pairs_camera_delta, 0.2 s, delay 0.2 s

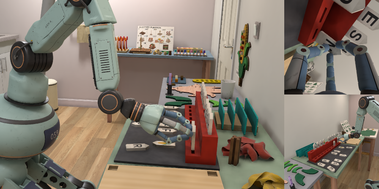R 138 116 970, 93 37 -2, 35 -89 -29, 21, tips 0 -14 144, 20 7 147, -19 6 147. Base. Camera 1204, 2 -96 -27

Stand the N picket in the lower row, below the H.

position x=+2 y=+7 z=+2 rotation rx=-2.0 ry=-0.3 rz=+1.2 grip=-15 index index_x=-11 index_y=-2 index_z=-4 middle middle_x=+11 middle_y=-2 middle_z=-4 | base forward=+0 left=+0 turn_left=+0.0
